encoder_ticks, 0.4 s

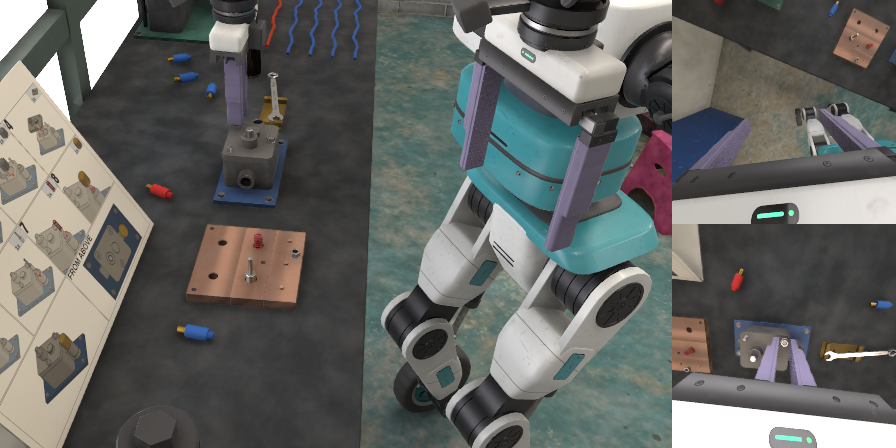R joints 92 54 -86 105 -87 95 -96, 450 -260 97, 0 0 -100, -54 -84 0, 19. L joints -24 125 53 103 127 -103 41, 370 310 305, 0 0 -100, 0 -100 0, 128. Torso joints 343. Base. Camera 802 740 727, -37 -68 -63, -90 44 6
3099,2663,1070,3245,1055,3133,955,19,1769,3468,2655,3225,3493,879,2511,128,343,0,0,2048

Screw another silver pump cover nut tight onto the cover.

3096,2666,1063,3247,1053,3123,435,19,1770,3469,2655,3223,3493,878,2511,128,342,0,0,2048
